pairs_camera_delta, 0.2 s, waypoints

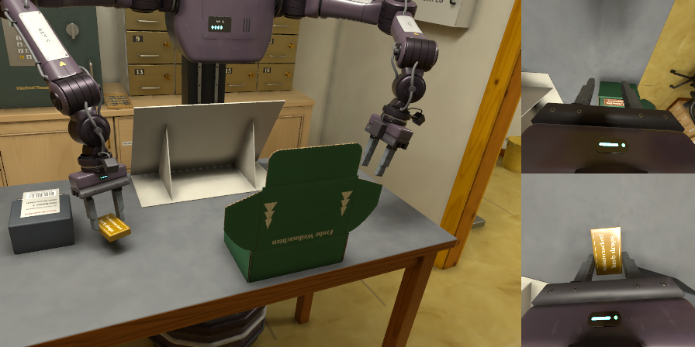R -343 105 920, 7 95 31, -69 27 -67, 49. L 283 -19 1035, -32 89 33, 39 44 -81, 49. Base. Camera 593, 8 -89 -44

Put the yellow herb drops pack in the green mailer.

R: position x=+5 y=-46 z=-23 rotation rx=+0.1 ry=+0.3 rz=+0.2 grip=-10 | L: position x=+0 y=+0 z=+0 rotation rx=+0.1 ry=+0.1 rz=-0.1 | base forward=+0 left=+0 turn_left=+0.0
